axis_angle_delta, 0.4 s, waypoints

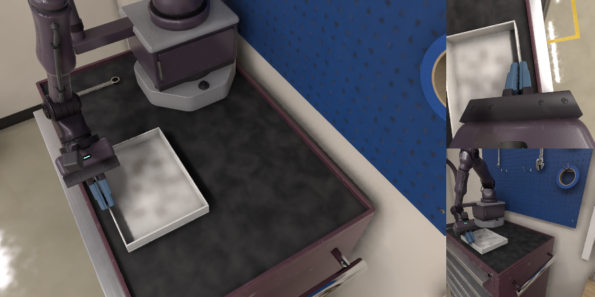R 265 -296 1001, 70 -1 -71, -1 -100 0, 3. Camera 690 -290 1614, -54 30 -79, 50 86 -1

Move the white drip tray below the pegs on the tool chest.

position: 0.0 0.0 1.4; rotation: 0.75 -0.46 0.47 0.2; gripper: 0.0
